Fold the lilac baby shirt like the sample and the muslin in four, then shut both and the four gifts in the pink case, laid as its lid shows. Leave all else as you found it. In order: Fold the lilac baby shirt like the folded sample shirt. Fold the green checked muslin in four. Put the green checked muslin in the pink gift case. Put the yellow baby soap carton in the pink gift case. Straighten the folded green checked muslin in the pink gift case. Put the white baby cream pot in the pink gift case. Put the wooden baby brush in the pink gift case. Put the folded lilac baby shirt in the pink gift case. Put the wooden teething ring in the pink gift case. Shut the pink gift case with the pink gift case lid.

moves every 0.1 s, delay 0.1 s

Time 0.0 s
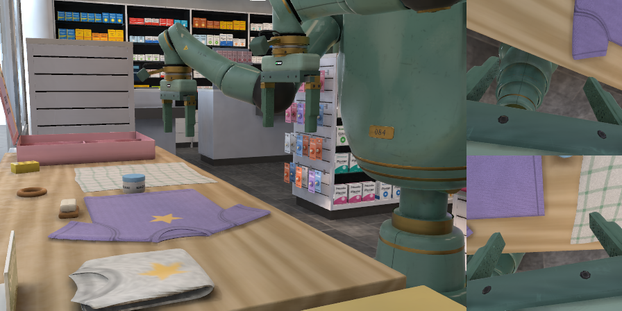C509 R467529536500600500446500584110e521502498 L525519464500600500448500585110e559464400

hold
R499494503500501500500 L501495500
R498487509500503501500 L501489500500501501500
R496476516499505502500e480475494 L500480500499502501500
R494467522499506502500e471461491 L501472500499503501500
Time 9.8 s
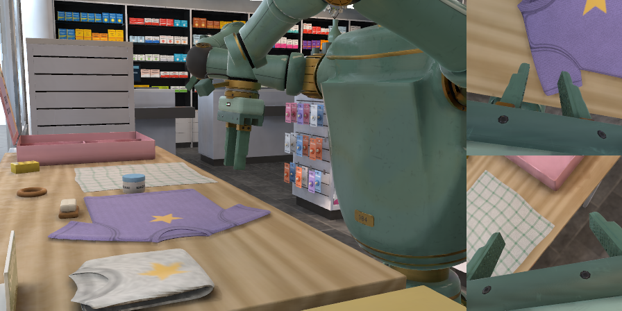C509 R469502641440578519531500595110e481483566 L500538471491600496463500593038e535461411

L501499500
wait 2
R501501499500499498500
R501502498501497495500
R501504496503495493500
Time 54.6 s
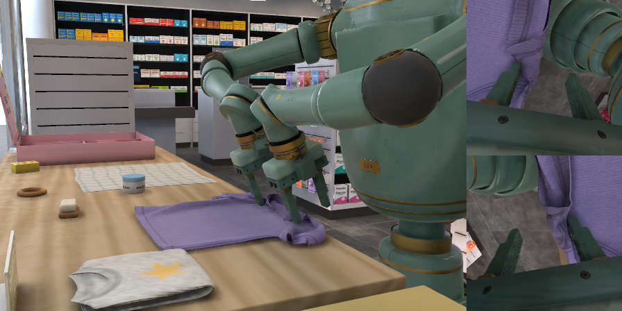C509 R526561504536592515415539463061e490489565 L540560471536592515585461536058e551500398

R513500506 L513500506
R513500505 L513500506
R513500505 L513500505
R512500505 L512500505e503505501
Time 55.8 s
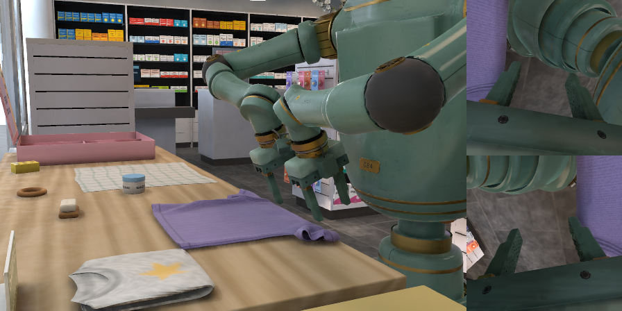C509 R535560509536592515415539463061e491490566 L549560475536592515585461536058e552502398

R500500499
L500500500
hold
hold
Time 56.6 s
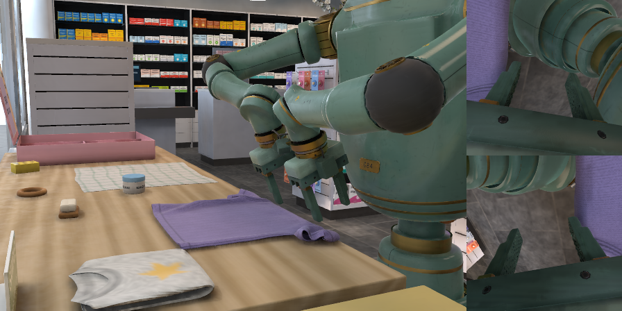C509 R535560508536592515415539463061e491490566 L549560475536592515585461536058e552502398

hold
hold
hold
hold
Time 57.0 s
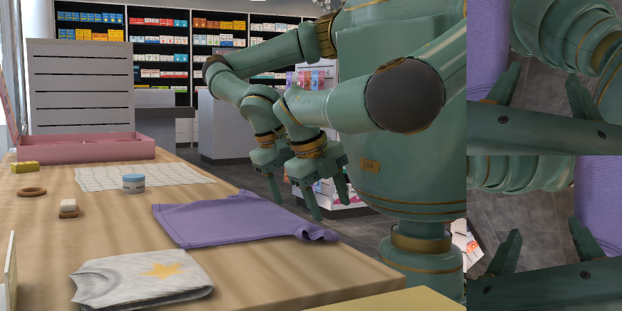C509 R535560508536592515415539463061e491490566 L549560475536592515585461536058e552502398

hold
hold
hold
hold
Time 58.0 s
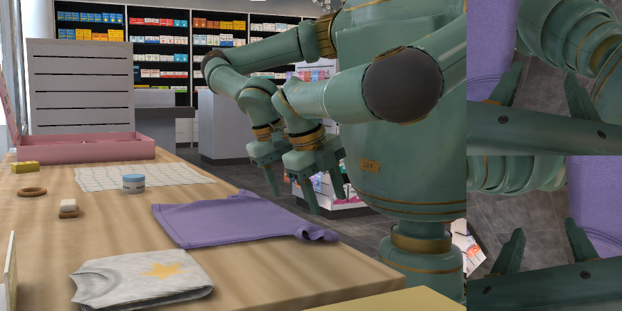C509 R532556508533593514412536470052e490488567 L547556473533593514583464543051e551498397

R476469497502516508500 L479469487493484504500
R475473496502517507497 L478474486493483504497
R473479494501517506500 L477480486494483503500
R473484493501517506500 L477484486495483503500e500483494
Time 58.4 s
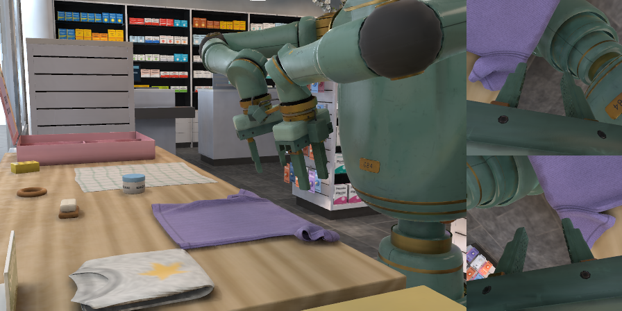C509 R521544506525596509404525493045e489476570 L538544468524596511572475565045e548485394

R474488493501518505500 L476488487496482503500
R474491493501518504496 L476491486496482503496
R474493492501518504500 L476493486496482502500
R474495492501518504500 L476495486496483502500
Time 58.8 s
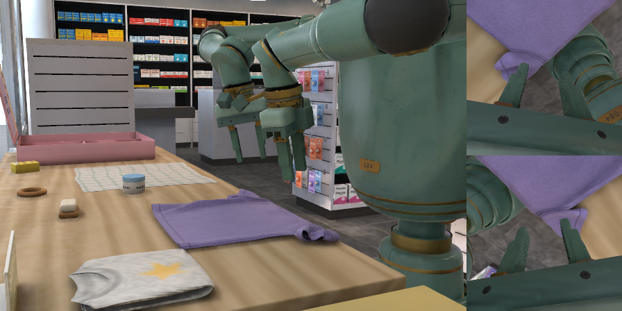C509 R509539503519598505404518521041e489470571 L526539461517598510551482584041e548477391

R474496492501518504500 L476496487496483502500
R473496491501518504500 L476497486496482503500
R474497491501517504500 L476497486497482503500
R474497491501518504496 L476497486497482502496
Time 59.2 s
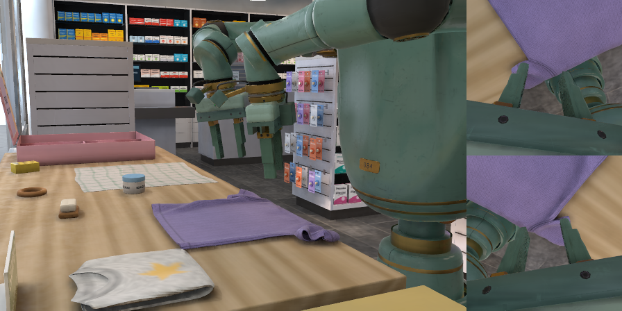C509 R499538500515599502411513543041e489468570 L517538456512599509531488594041e548474390

R474497492500518504500 L476497486497482502500
R474497492500518504500 L476497487497482503495
R473497492501518505500 L476497486496482503500
R474496492501517505497 L476497486496482502500
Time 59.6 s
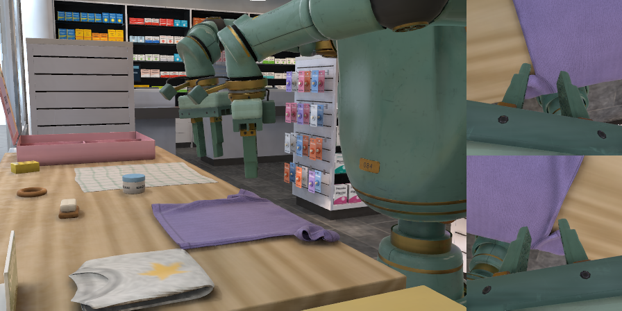C509 R487537496510599500424508565037e488466567 L507537450507600507505493600036e548471390

R473496492500518504500 L476497486497482502500
R474497492500518504500 L476497486497482503497
R474497492501518504500 L476496486496482503500
R475497492501517504500 L477497486496483502500
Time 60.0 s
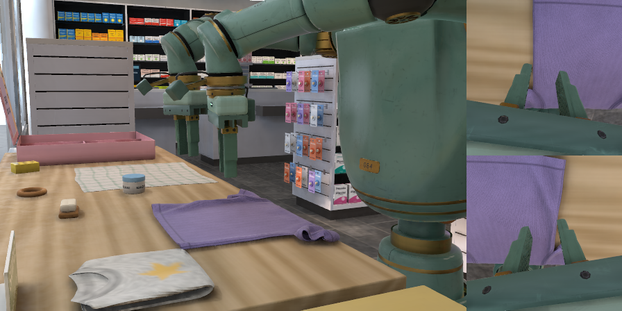C509 R475536492503600500446502584034e487464562 L495535444502600502476498597033e546468393

R479497494500514503500 L482498489497486502500
R485497496500510503500 L487498492498490502500
R492498498500506502500 L493498496499495502500
L498498498500498501500
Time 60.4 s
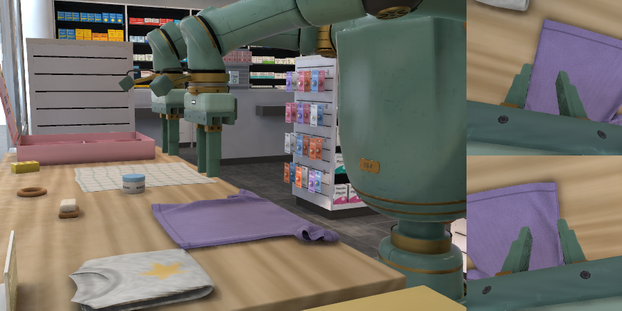C509 R468535490500600500460500592034e486463559 L489535440500600500461501592033e545467395

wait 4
L501500501
hold
hold
hold
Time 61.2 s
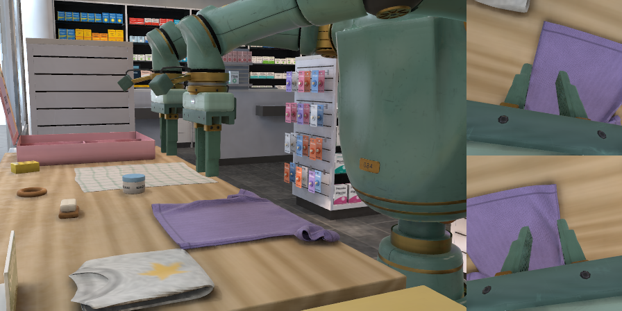C509 R468535490500600500461500592034e486463559 L489535440500600500461500592033e545467395

R501502500 L500501500e499505500
R500509500e498510500 L500508500e498511498
R500518500e495521501 L500518500500500499500e496518497
R500525500500500499500e494528501 L500525500e494523495
R500528500e493530501 L500528500e494525495
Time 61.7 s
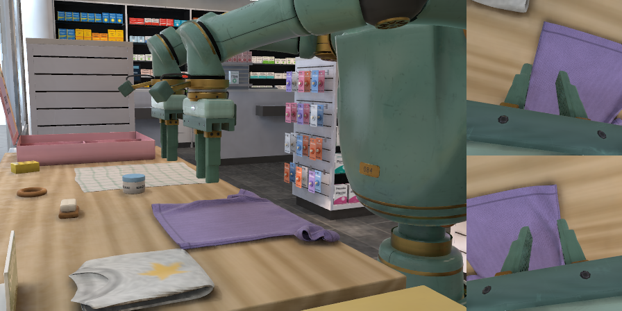C509 R468539490500600500461500592034e485467559 L489539440500600500461500592033e544471395

R500525500e493527501 L500526500e495523494
R501522500e493525501 L501522500e495521494
R501521500e493524501 L501521500e494519494
R500519500e493523502 L500519500e494517494
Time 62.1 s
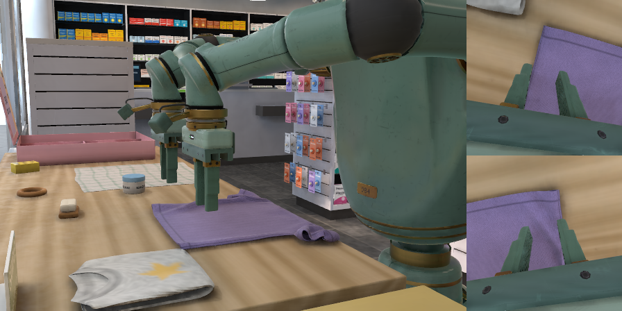C509 R468551490501600500461500592034e482482560 L489551440501600500461501592033e541483392

R500514501e493520502 L501514501e494514494
R501506501500500501500e496512502 L501506501500500501500e497506495
hold
L501498500
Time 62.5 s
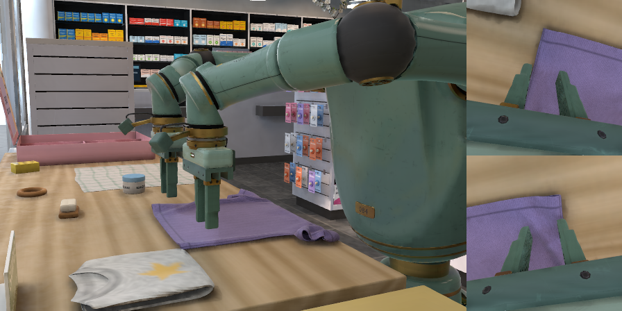C509 R467557490500600500461500592034e480487561 L489556440500600500461500592033e539486390

hold
R500501500
R500500500500500500497
R499502500 L498502500
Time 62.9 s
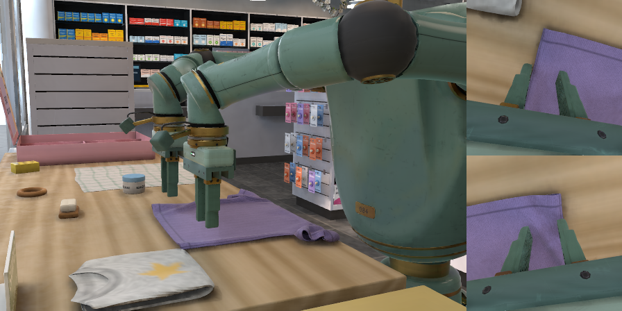C509 R468556490500600500461500592034e480487561 L489556440500600500461500592033e539486390

R497505500500500501500 L494505500499500501496
R493510499499500502500 L487510499499500502500
R490514499499500503497 L482514498499500503500
R490513499499500503500 L482514497499500504500
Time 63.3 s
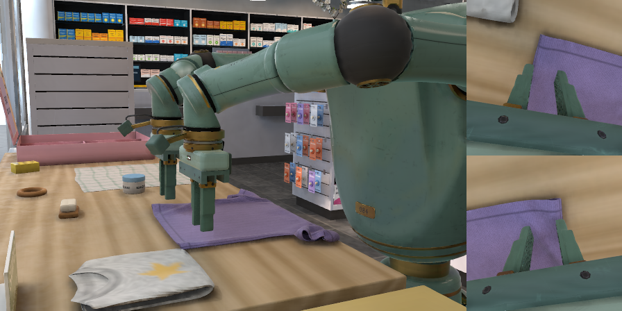C509 R466558489498600499461500592031e480488560 L486558440499600499461501592029e538488391

R493510499499500503500 L487511498499500503500
R496507499 L493507499
R498507500 L497506500
R500506500 L499506500
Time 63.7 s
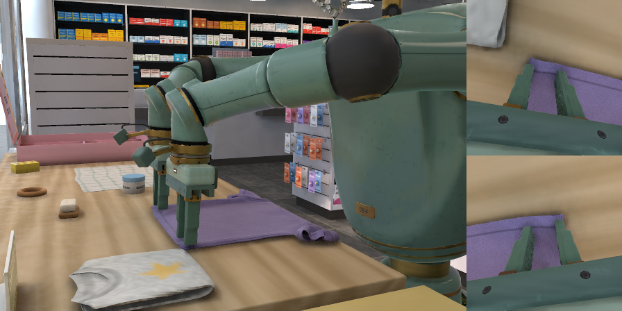C509 R463563489495600498461500592028e480491560 L480563439496600498461500592029e537492394

R501504500 L500505500500500501497
R501502500 L501502500500500501490
hold
R498501500 L499503499500500500509
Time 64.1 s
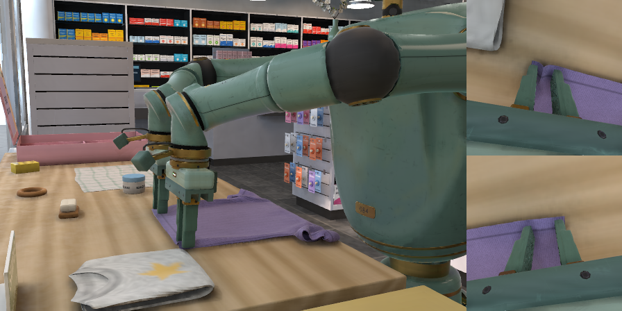C509 R463565489495600498461500592028e480493560 L480564439495600498461500592019e537493394

R496500499 L497503498
R493500498 L495503497
R490501497 L492503496
R487501496 L489503495
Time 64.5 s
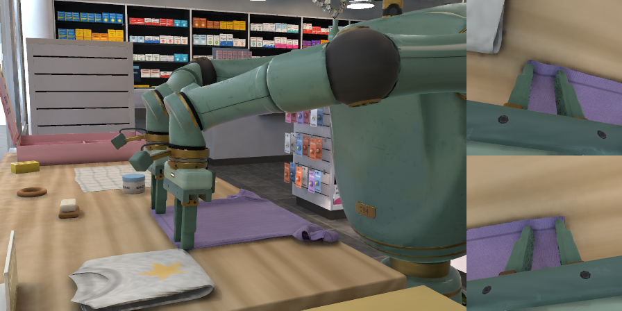C509 R461565488495600498461500592028e480493558 L478564438495600498461500592028e536493395

R484500496 L487503495
R483500495 L486503495
R483501495 L486503494
R483501495 L486503494
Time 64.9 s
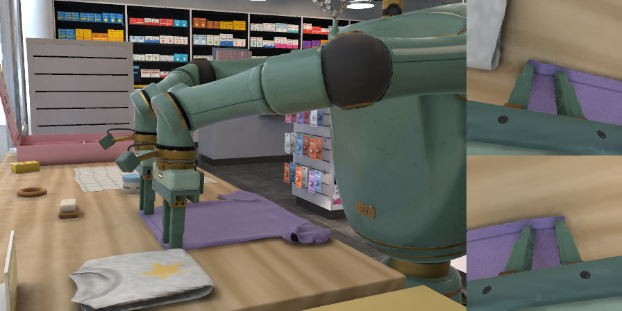C509 R454565486495600498461500592028e479494555 L473564437495600498461500592028e534495398

R482500494 L485503494
R482500494 L485503494
R483500495 L485503494
R483500495 L486503494
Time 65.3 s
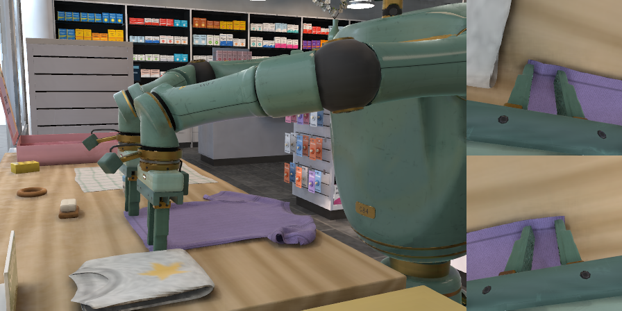C509 R447565484495600498461500592028e479495550 L467564434495600498461500592028e533496403

R482501495 L486503494
R484501495 L487503494499499500500
R487500496 L488503495
R490500497 L491503496
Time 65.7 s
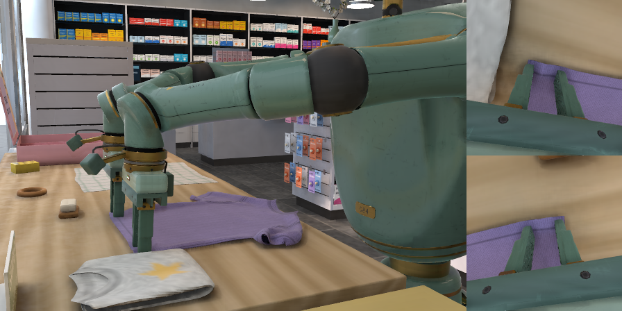C509 R440565482495600498461500592028e479496545 L462564432495600498460500592028e530497409

R492501498 L494503497
L497503498
R498500499 L498503499
hold
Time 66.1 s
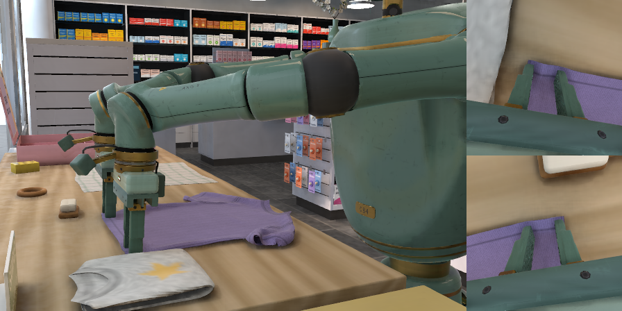C509 R438565481495600498461500592028e479496543 L459564431495600498460500592028e530498410

hold
hold
R501491501500498500503
R503481501500495500505
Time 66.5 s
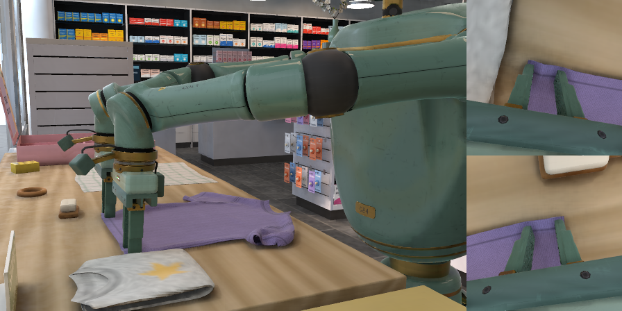C509 R438564481495600498460500592029e479496543 L459564431495600498460500592028e530498411

R509472499500490500500
R516469497500485501503
R523474494500482500500
R527482493500482500500
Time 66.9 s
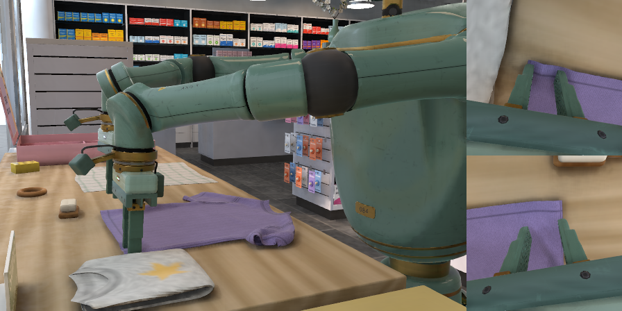C509 R442553480494600497446500584036e478491546 L459564431495600498460500592028e530498411

R530489492500482500500
R531491492500481500505
R531493491500481499500
R531493491500482499500
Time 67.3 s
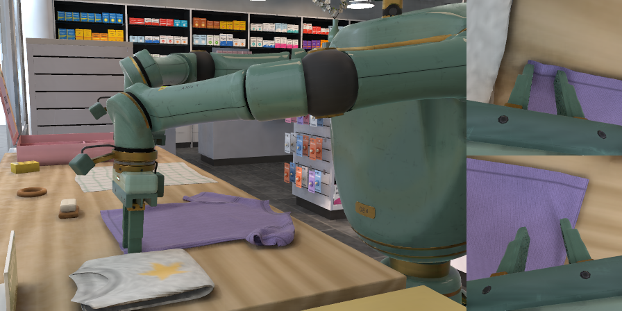C509 R455549477495600495425499567041e479489550 L459564431495600498460500592028e530498411

R531493491500482500500
R530493491500481500505
R530493491500481499500
R531493491499482499503
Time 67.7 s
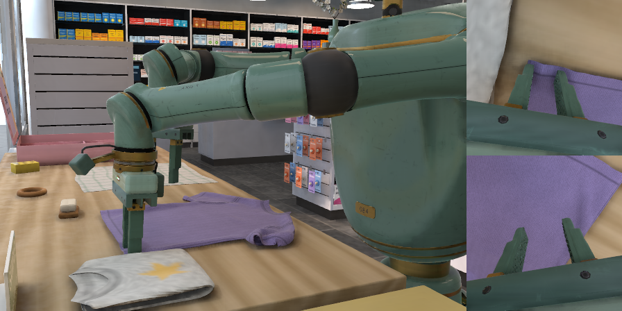C509 R468546474496600494410500544046e479488550 L459564431495600498460500592028e530498411

R531493491499482500500
R530493492500482500500
R530493492500482500500
R530493492500482500505
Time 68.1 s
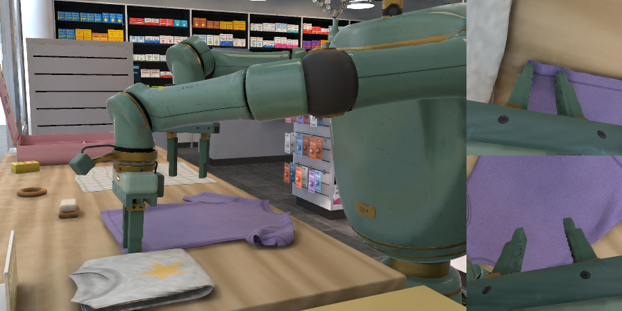C509 R482542470499600492401500516049e478486547 L459564431495600498460500592028e530498411

R531493491499482499500
R531493491499482499500
R531494492500482500500
R530493492500481500505
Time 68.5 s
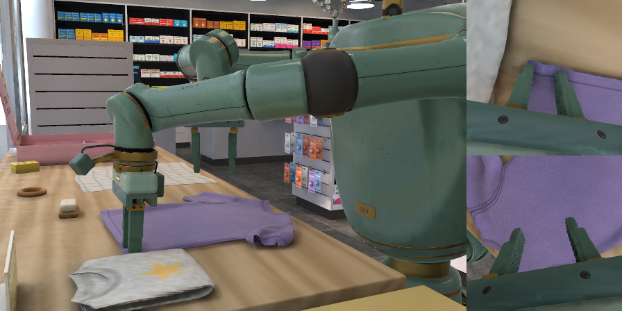C509 R493540467501600491400500493054e478486544 L459564431495600498460500592028e530498411

R530493491500481500500
R529493492499482500500
R525495493499486499500
R518496495500490499500
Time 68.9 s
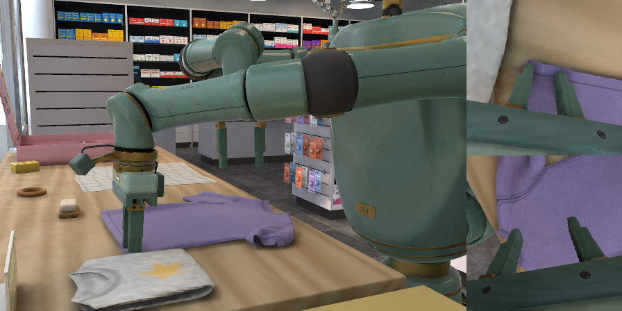C509 R506537464503600491406500467059e479484538 L459564431495600498460500592028e530498411

R510498498500494500500
R503499499500498500500
hold
hold
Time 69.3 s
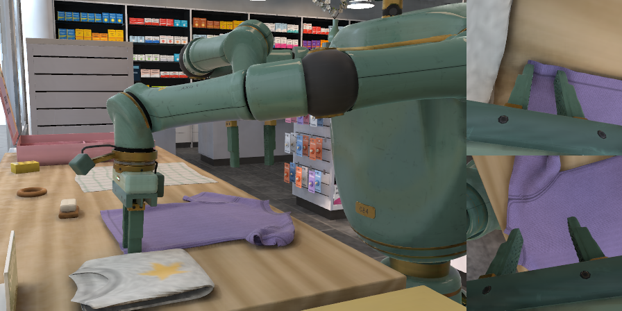C509 R509536463504600491408500460059e479484535 L459564431495600498460500592028e530498411

hold
R500500499 L501503498 B500499500
R501500497 L502503496 B500497500
R502500494 L503503494 B500494500
R503499492 L504503491 B500492500
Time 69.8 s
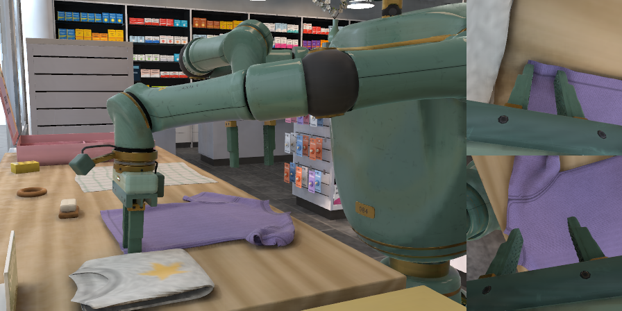C509 R509536463504600491408500460059e479484535 L459564431495600498460500592028e530498410

R504499490 L505503489 B500490500
R505500489 L505503487 B500488500
R506500488 L506503486 B500486500
R506500486 L506503485 B500485500
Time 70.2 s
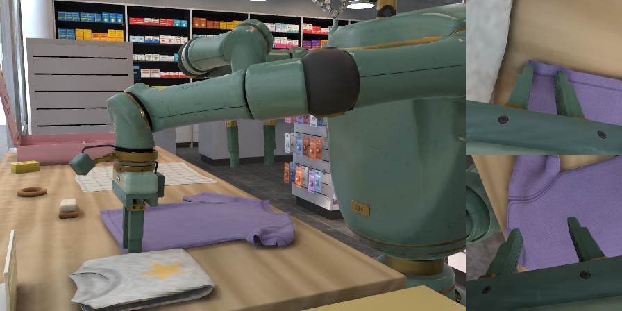C509 R509536463504600491408500460059e478483534 L459564431495600498460500592028e530498410

R506499485 L507503484 B500484500
R506500485 L507503484 B500484500
R506500485 L507503484 B500484500
R506500485 L507503484 B500484500
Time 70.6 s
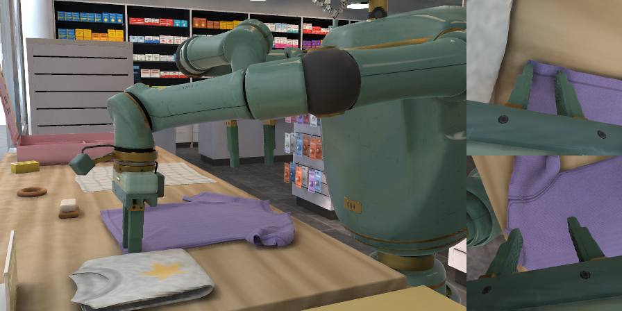C509 R509536463504600491408500460059e477483534 L459564431495600498460500592028e530497410

R506500486 L507503485 B500485500
R505500488 L506503486 B500487500
R505500488 L506503487 B500488500
R505499490 L505503489 B500489500
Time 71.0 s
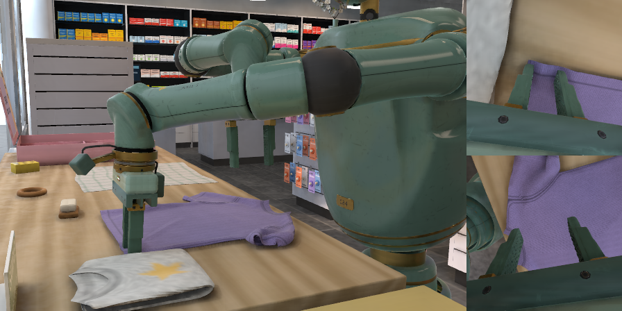C509 R509536463504600491408500460059e477483534 L459564431495600498460500592028e530497410

R504500492 L504503491 B500491500
R502500495 L503503494 B500494500
R501500497 L502503496 B500497500
hold
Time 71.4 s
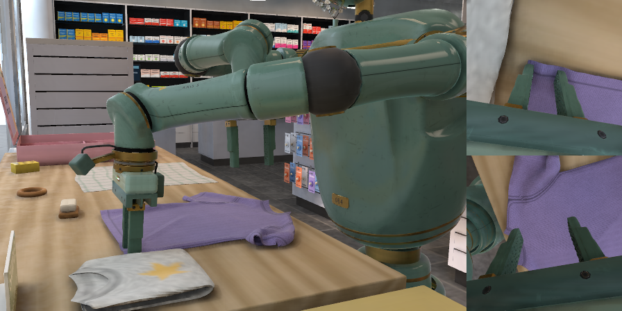C509 R509536463504600491408500460059e476483534 L459564431495600498460500592028e530497411

hold
R503504495499500500500 L500500500500500500500
R506510490498500499495
R511516484497500498500
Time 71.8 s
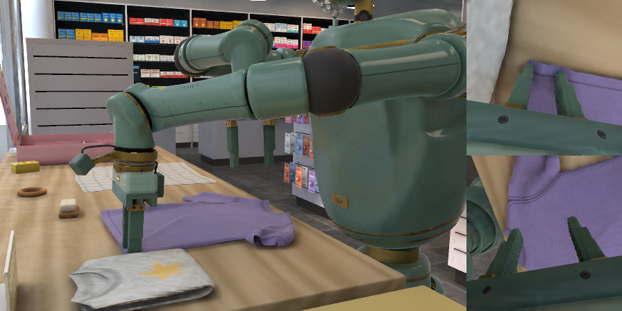C509 R510537462504599491408500460059e477483533 L459564431495600498460500592028e530497411

R513520480495500498495
R515522478494500498500
R515523477494500498497
R515523478495500498500
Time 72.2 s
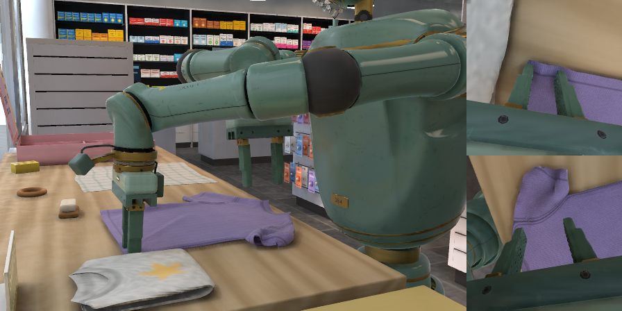C509 R515545454507599485408501460049e479491528 L459564431495600498460500592028e530497411

R514524479495500498500
R511526483496500499500
R508528487497500500500
R504525491
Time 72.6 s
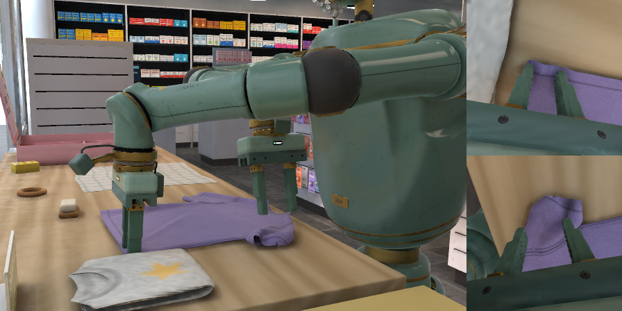C509 R521556445510597479408500460046e484503522 L459564431495600498460500592028e530497411

R502519495499501500497
R501512498499501500497
R501508500
R500505500
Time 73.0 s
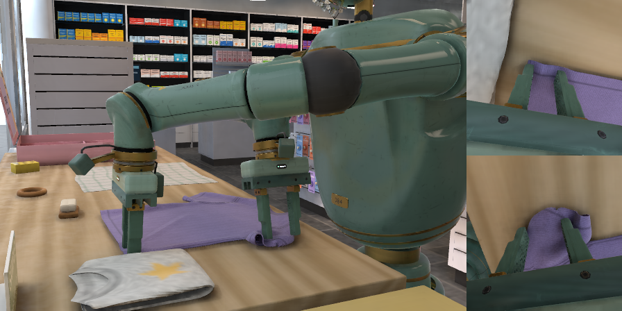C509 R522564443509597477408500461043e485507521 L459564431495600498460500592028e530497411

R500504500
hold
hold
R500503501500500500494 L500501501500500500496
R500503501500500500490 L500502502500500500492
